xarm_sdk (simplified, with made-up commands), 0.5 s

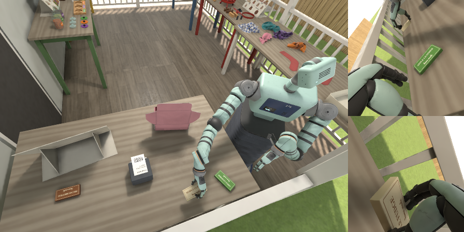R 712 -346 900, 21 -23 -95, 73 68 0, 47, tips 12 7 105, 18 70 106, 3 64 104. L 460 -40 940, 2 3 -100, -86 50 0, 78, tips 13 6 105, 18 -85 106, 4 -85 106. Base. Camera 1000 -438 1839, -59 -15 -79, -34 94 7
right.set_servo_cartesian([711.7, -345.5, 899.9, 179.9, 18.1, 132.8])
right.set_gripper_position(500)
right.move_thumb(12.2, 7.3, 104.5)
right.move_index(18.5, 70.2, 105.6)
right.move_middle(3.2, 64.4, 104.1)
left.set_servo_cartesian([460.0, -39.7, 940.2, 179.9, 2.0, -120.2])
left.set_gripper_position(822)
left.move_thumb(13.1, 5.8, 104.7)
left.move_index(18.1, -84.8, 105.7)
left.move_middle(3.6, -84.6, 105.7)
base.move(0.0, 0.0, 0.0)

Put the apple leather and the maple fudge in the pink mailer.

right.set_servo_cartesian([712.0, -344.5, 926.9, 179.9, 18.1, 132.8])
right.set_gripper_position(342)
right.move_thumb(15.2, 22.3, 103.5)
right.move_index(17.6, 56.3, 104.1)
right.move_middle(3.2, 63.9, 103.9)
left.set_servo_cartesian([504.7, -99.5, 923.6, 180.0, 2.1, -120.2])
left.set_gripper_position(825)
left.move_index(18.1, -85.3, 105.7)
left.move_middle(3.5, -84.8, 105.7)
